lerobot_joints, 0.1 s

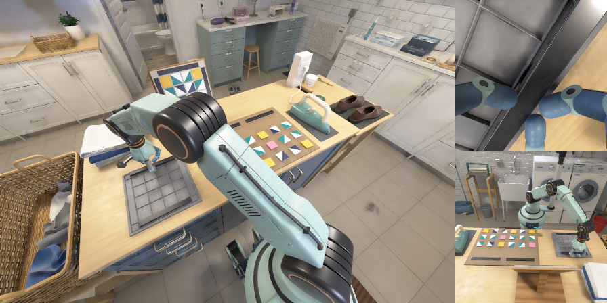R joints -29 43 68 -5 61 31, 528 296 19, 0 0 -100, 100 0 0, 18, tips 0 -22 133, 11 10 130, -10 10 129. Torso joints 222. Base. Camera 41 175 601, 53 -29 -79, -48 -88 0
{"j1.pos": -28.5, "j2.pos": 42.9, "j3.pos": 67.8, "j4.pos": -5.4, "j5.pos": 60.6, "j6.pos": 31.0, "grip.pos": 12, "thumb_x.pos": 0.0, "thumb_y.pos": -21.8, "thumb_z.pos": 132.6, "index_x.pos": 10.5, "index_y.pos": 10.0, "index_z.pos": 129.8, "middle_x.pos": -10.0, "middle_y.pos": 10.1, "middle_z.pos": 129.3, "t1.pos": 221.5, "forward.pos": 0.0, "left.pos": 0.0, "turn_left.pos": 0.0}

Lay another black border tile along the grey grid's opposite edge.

{"j1.pos": -28.5, "j2.pos": 43.2, "j3.pos": 68.1, "j4.pos": -5.4, "j5.pos": 60.0, "j6.pos": 31.0, "grip.pos": 2, "thumb_x.pos": 0.0, "thumb_y.pos": -14.2, "thumb_z.pos": 128.6, "index_x.pos": 8.2, "index_y.pos": 5.0, "index_z.pos": 126.9, "middle_x.pos": -7.8, "middle_y.pos": 5.0, "middle_z.pos": 126.4, "t1.pos": 221.6, "forward.pos": 0.0, "left.pos": 0.0, "turn_left.pos": 0.0}
